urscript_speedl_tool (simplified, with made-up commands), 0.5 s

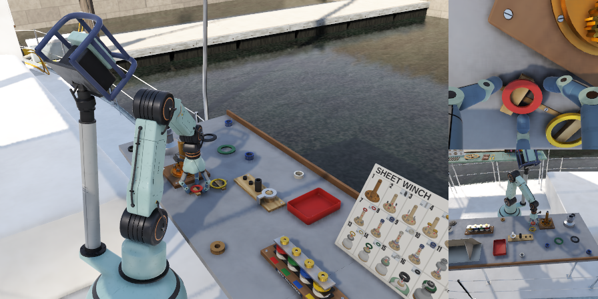R -163 925 1352, 0 100 0, 87 0 50, 60, tips 0 -38 146, 32 19 146, -33 19 146. Base. Camera 941, -2 49 87, 100 5 0

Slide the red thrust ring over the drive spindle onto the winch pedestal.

speedl(in_tool([0.000, 0.000, 0.002, 0.00, 0.00, 0.00]), a=5)
rq_move(164)
set_thumb([0.000, 0.016, 0.000])
set_index([-0.014, -0.010, 0.000])
set_middle([0.012, -0.008, 0.000])
set_base([0.000, 0.000, 0.000])
